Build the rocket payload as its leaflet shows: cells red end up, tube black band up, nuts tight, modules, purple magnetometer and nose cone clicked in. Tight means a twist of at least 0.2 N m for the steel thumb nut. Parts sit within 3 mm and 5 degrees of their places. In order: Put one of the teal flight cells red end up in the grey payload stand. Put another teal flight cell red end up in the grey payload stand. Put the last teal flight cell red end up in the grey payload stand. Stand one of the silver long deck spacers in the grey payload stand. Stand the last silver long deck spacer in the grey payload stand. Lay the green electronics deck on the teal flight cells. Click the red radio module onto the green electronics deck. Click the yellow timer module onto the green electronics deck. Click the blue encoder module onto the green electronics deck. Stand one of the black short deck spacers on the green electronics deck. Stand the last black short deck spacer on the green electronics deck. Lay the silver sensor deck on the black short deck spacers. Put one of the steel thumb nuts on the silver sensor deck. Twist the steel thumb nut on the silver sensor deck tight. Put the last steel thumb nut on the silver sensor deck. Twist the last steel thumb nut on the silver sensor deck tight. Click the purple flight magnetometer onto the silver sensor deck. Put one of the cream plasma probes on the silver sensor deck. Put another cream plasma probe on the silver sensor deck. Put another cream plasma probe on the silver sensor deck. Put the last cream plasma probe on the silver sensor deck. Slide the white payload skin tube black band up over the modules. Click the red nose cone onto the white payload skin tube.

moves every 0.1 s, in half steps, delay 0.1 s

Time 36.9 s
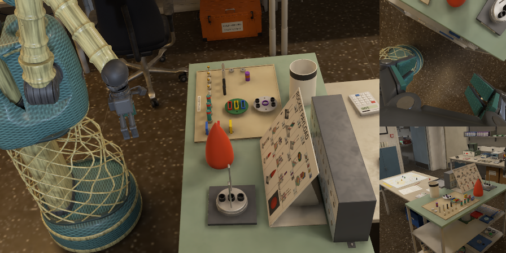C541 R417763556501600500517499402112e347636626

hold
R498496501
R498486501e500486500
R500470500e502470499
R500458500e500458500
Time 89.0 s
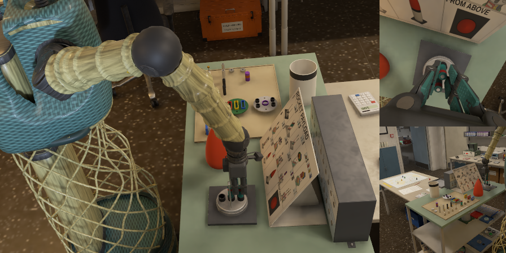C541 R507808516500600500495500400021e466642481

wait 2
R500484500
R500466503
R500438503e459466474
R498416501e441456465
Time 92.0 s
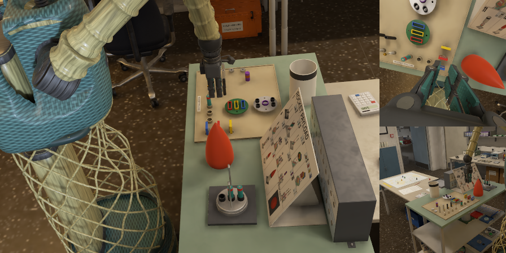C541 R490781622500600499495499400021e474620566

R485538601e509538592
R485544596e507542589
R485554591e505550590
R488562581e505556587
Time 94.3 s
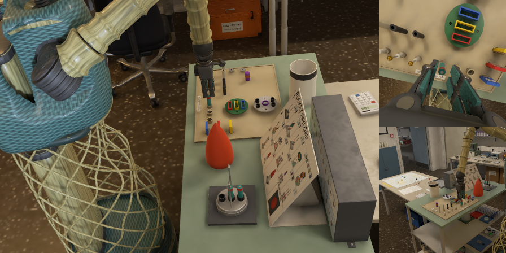C541 R480812657500600500495500400030e476645607

R499528498e513526500
R500518500e512520496
R498508501e511512491
Re505506496
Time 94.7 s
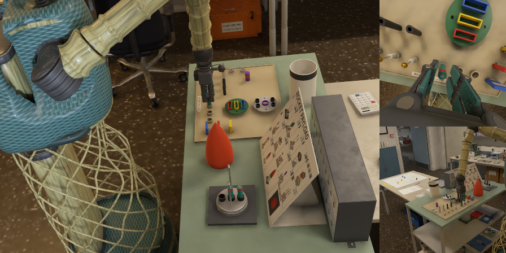C541 R480817656500600500495500400030e479650606

hold
hold
hold
R500500500500500500470
hold
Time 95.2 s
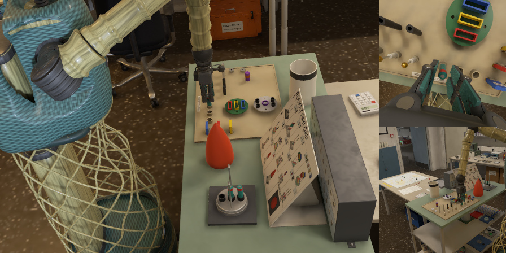C541 R480817656500600500495500400030e479650606

hold
hold
hold
hold
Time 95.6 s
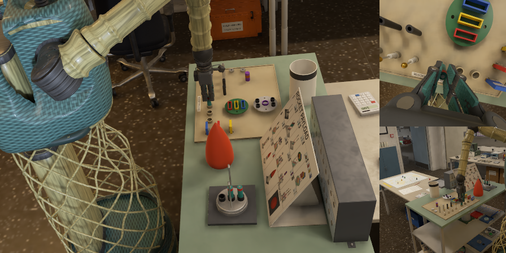C541 R480817656500600500495500400014e479650606

R500484500
R500464500e498474478
R499436496e496454460
R500414487e494438444
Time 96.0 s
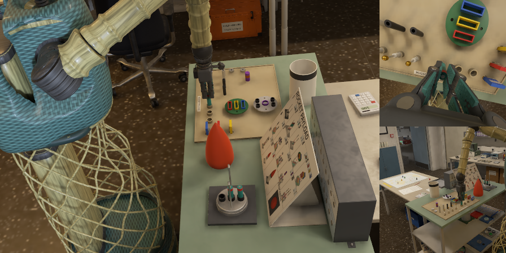C541 R480810656500600500495500400014e478644602

R503400472e493428427
R501402453e492426412
R503412436e491432405
R505422422e489438399
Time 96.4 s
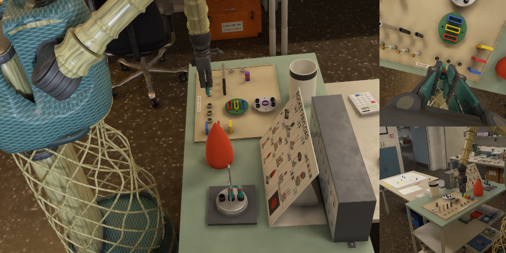C541 R481789647501600500495500400014e475628585

R506430411e488444395
R505440407e485450394
R507448403e484458393
R506454398e480464391
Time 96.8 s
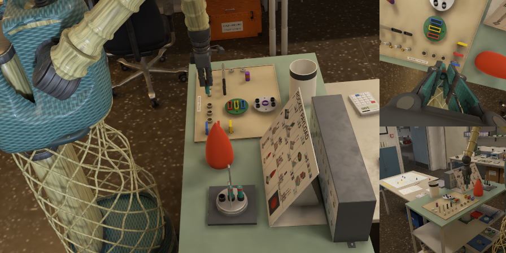C541 R482776627500600501495501400014e472617562

R506458395e479468389
R507464393e476472389
R508468391e473478391
R508472391e469484390
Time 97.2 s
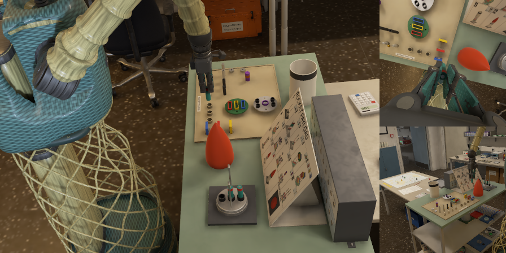C541 R484767604500600501495501400014e466610538

R507476390e466488389
R507480390e462494390
R509484389e457498391
R507486387e454502394
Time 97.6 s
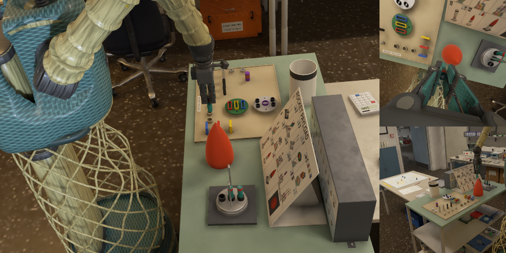C541 R486763581500600501495501400014e458609513

R509488389e451504396
R507492387e448510399
R507496387e446514403
R507498387e444516407
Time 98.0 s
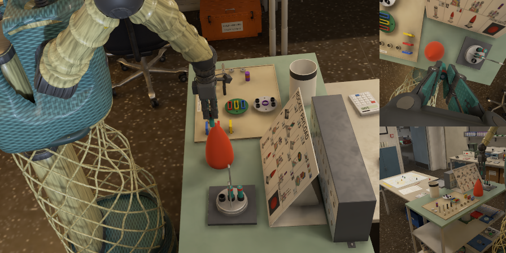C541 R488761556500600501495501400014e446611490

R509502389e443520412
R507506390e444524419
R507514390e449526426
R508520391e455528434
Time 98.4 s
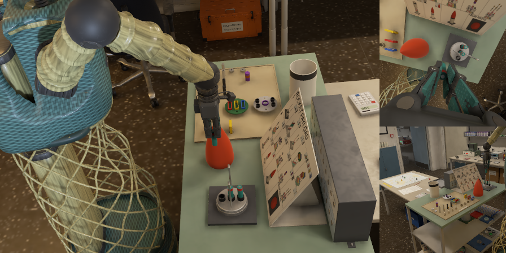C541 R489762530500600501495501400014e433617471

R508532407498500501500
R506546427
R503562459e524530491
R502576486e550532509
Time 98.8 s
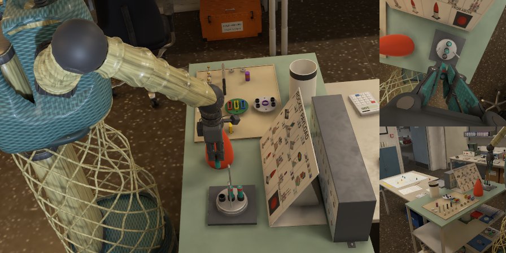C541 R491771517500600501495501400014e431624463

R500594497e572540520
R500604500e579548522
R497596500e571550523
R499580498e556544517
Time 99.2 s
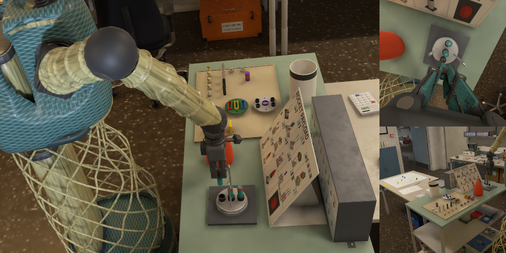C541 R491792517499600500495500400014e447634467

R497554500e539534510
R497532502e523522507
R500516503
R500508500
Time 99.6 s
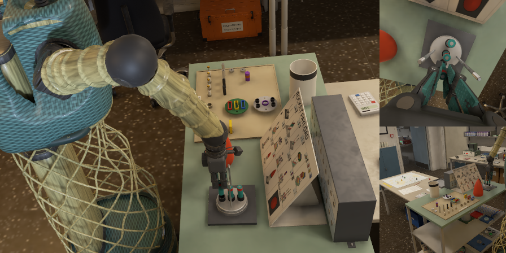C541 R491801517500600500495500400014e454639469

hold
hold
R498500501
hold
hold
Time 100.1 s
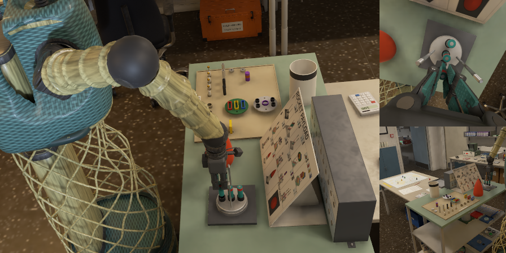C541 R491802516500600500495500400014e454640469

hold
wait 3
R500502500
R500506500
R501508502
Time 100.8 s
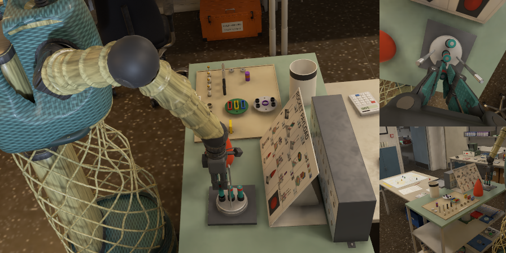C541 R491802516500600500495500400014e454640469

R501508502
R498510501
R498510501
R498510501
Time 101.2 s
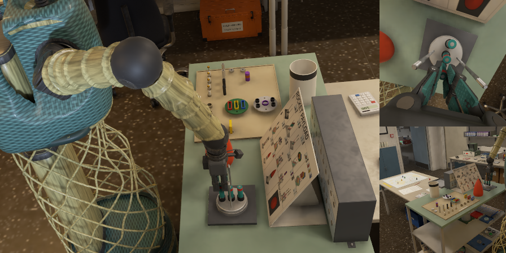C541 R491804516500600500495500400014e456642470

R498510501
R500510500
R500510500
R498510501
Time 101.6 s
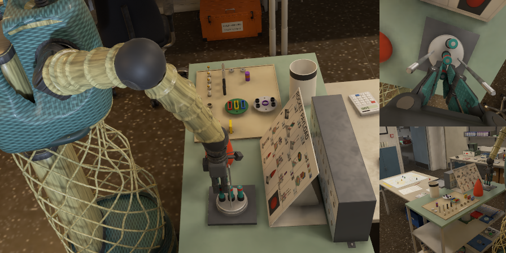C541 R491807516500600500495500400014e458643471

R498508501
hold
R500500500
hold
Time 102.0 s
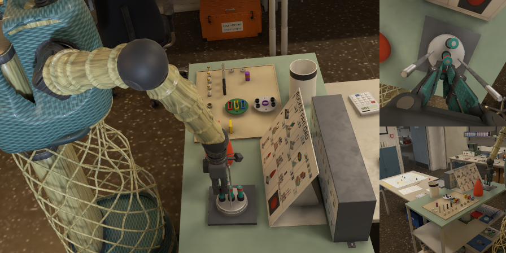C541 R491808516500600500495500400014e458644471

hold
hold
hold
hold
R500500500500500500510
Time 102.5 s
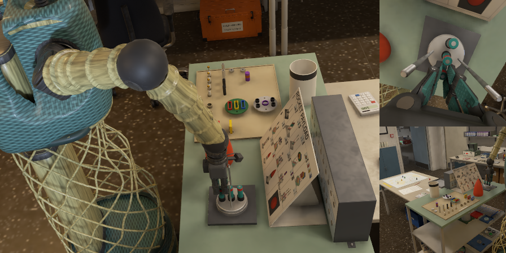C541 R491808516500600500495500400014e458644471

R500500500500500500507
hold
hold
R500498503
hold
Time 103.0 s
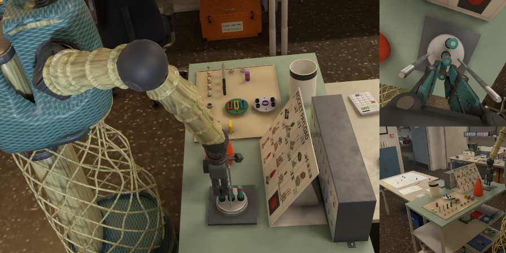C541 R491808516500600500495500400021e458644471

hold
R498484501
R498466501
R498436501e459456489
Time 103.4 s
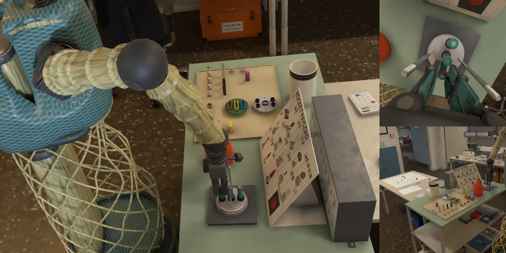C541 R491806516500600500495500400021e456641471

R500412503e439444482
R500400503e430442479
R498404504e431448481
R502420516500498500500e448458493
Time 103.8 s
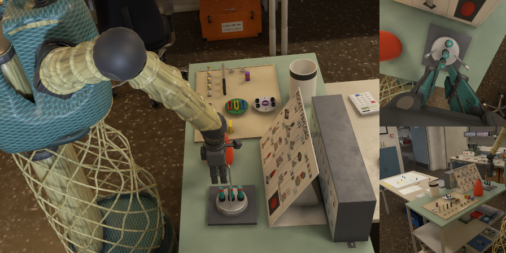C541 R490787516500600500495500400021e442629466

R503438533498494501500e475468507
R505456565498490501500e509474531
R506470595500486500500e537478553
R504482609500484500500e552484566
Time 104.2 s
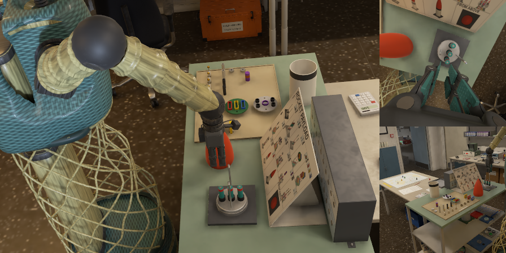C541 R491775526500600500501500400021e442623473

R506488610500482500500e559488571
R506494610501482502500e560494575
R507500612501482502500e561498580
R507502612502482499500e559502581
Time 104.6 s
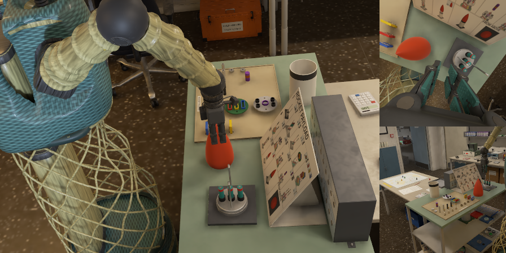C541 R492773550500600499514499401021e456620490

R507504612502482499500e556504581
R507506612503480500500e553508583
R506508610503480500500e549512584
R507508612502480499500e547514585
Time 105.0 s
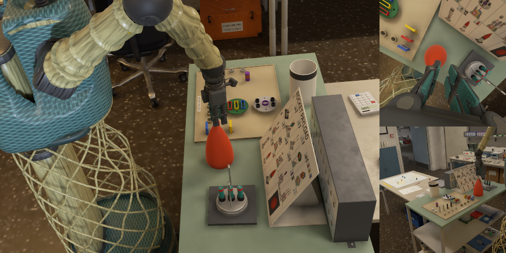C541 R494774574500600499528499404021e467621509

R507510612502480499500e544518585
R508512611503480500500e541520585
R507512612503480500500e539524584
R508512611502478499500e537528583
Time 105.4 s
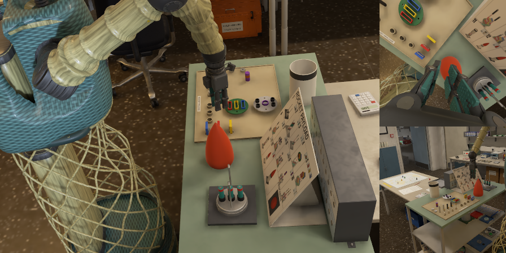C541 R495776598500600499542500409021e477625528

R507514609502478499500e533530581
R506516610502480499500e529532582
R506518610502480499500e527536583
R508518611502480499500e525538583
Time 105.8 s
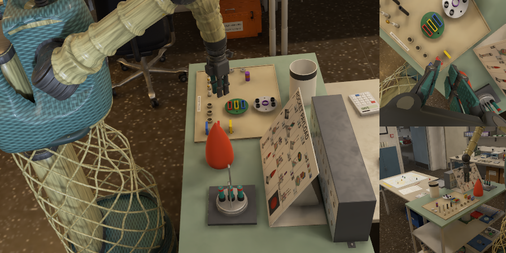C541 R496780625500600499557499418021e483632547

R508518611503480500500e522540579
R506520610501480502500e519544579
R507522609502478499500e518546580
R506524607502480499500e514548578
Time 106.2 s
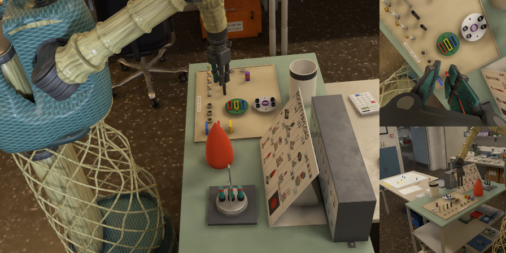C541 R498784646499600499567500426021e488642564

R507524609502480499500e511550578
R506524607502480499500e508554578
R508526606502482499500e505556577
R506530607502482499500e502560580
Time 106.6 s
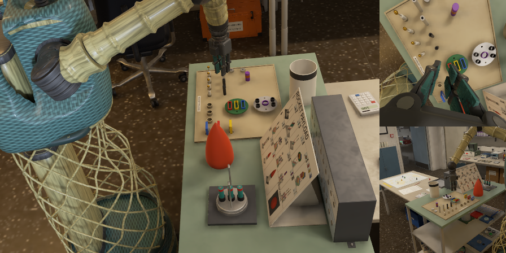C541 R499789669499600500578500437021e490654581

R508532606502482499500e498562581
R506536605502484499500e494566579
R507540599500484497500e490568577
R507542586500486497500e489568570
